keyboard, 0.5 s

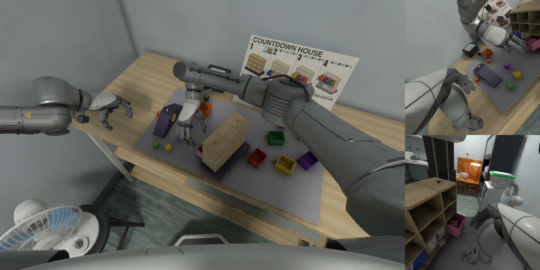R -14 615 413, 33 90 -28, -65 0 -76, 60, tips 12 13 134, 25 89 136, 7 89 136, -11 43 71. L -307 545 436, 0 100 0, -59 0 -80, 65, tips 12 -10 134, 26 -91 135, 7 -91 135, -11 -43 71. Base. Head -2 55. Camera 686, 0 83 56, 100 0 0

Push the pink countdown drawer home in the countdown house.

R> d26 s22
